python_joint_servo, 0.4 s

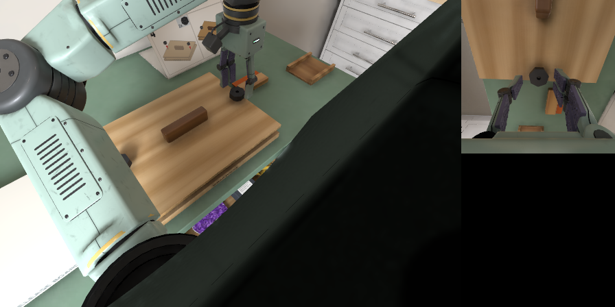R joints -6 105 68 105 69 106 163, 517 -338 92, 0 0 -100, 100 5 0, 58. Torso joints 581. Base. Head -41 56. Camera 210 -47 419, 42 -37 -83, -66 -75 0
arm.servo_j([-0.097, 1.834, 1.195, 1.824, 1.211, 1.854, 2.836])
arm.gripper.move(0.058)
torso.move(0.581)
base.move(0.000, 0.000, 0.000)
head.move(-0.717, 0.973)

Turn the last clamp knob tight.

arm.servo_j([-0.057, 1.907, 1.117, 1.859, 1.100, 1.881, 2.711])
arm.gripper.move(0.068)
